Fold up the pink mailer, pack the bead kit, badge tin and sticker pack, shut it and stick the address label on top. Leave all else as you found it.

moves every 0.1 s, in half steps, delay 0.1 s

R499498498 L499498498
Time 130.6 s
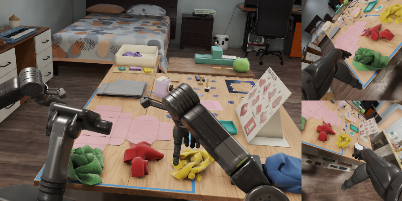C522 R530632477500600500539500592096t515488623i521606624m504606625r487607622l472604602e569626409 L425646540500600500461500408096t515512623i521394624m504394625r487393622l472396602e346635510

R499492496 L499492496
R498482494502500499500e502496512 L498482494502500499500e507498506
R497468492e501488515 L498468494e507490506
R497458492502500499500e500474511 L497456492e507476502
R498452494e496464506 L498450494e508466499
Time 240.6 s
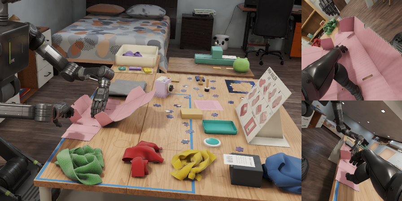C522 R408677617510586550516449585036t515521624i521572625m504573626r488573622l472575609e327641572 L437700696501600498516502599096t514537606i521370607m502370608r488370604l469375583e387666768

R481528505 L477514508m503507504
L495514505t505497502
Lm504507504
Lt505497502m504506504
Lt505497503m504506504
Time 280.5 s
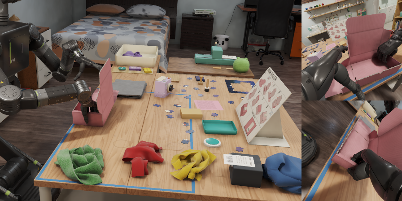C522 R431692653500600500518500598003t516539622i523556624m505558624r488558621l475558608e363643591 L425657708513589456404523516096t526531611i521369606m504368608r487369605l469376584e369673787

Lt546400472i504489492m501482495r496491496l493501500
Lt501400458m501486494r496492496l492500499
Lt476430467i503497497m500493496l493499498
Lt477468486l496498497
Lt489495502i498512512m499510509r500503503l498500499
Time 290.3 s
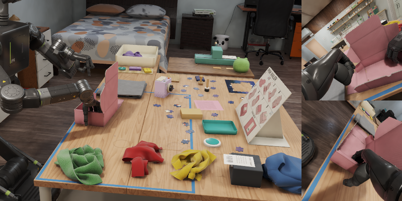C522 R433692656500600500521500598065t515500624i521582625m504580625r487583622l472582609e365642592 L423651712541590485410542510000t521456580i517453624m507456575r490460566l477461560e380666784

Ri500495500m500495500r500495500l500496500
Ri500495500m500495500r500495500l500495500
Ri500495500m500495500r500495500l500495500
Ri500495500m500495500r500494500
Ri500495500m500495500r500494500l500495500
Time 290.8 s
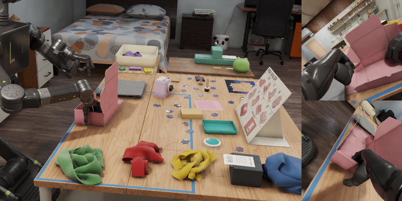C522 R433692656500600500521500598058t515501624i521574625m504572625r488576622l473574609e365642592 L423651712541590485410542510000t521456580i517453624m507456575r490460566l477461560e380666784

Ri500495500m500495500r500494500l500495500
Ri501495500m500495500r500494500l500495500
Ri501495500m500495500r500494500l500495500
Ri500495500m500495500r500494500l500495500
Ri500495500m500495500r500494500l500495500
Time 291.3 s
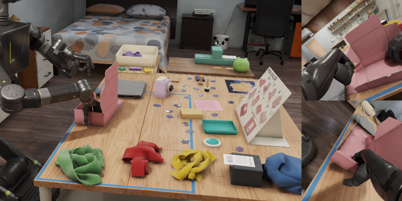C522 R433692656500600500521500598050t515501624i521567625m504565625r488566622l473567609e365642592 L423651712541590485410542510000t521456580i517453624m507456575r490460566l477461560e380666784

Ri500495500m500495500r500494500l500495500
Ri500495500m500495500r500494499l500495500
Ri500495500m500495500r500494499l500495500
Ri500495500m500495500r500494500l500495500
Ri500494500m500494500l500495500
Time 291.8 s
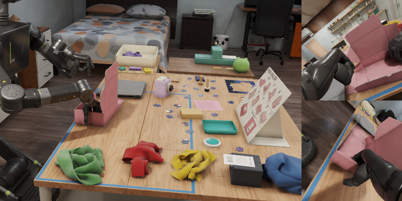C522 R433692656500600500521500598043t515501624i521559626m504557626r488557621l473559609e365642592 L423651712541590485410542510000t521456580i517453624m507456575r490460566l477461560e380666784

Ri500494500m500494500r500495500l500495500
Ri500494500l500496500
Rt500506500i500498499m500499499r500495500l500495500
Rt501519500i499494496m500497497
Rt502536496i498485493m501491496r500499500l500500499
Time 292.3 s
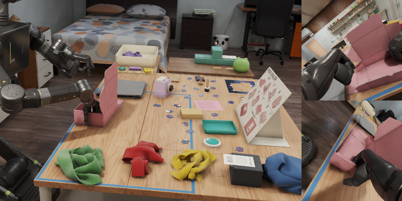C522 R433692656500600500520500598033t515503624i521552625m504552625r487551622l472552609e365642592 L423651712541590485410542510000t521456580i517453624m507456575r490460566l477461560e380666784

Rt503548487i498478490m501488494l500502500
Ri499479491m501487495r500498500l500498500
Rt503532487i500480490r500497500
R498498498 L498500498
R499498482500494500500t503534486i498480488 L486502466503490491500
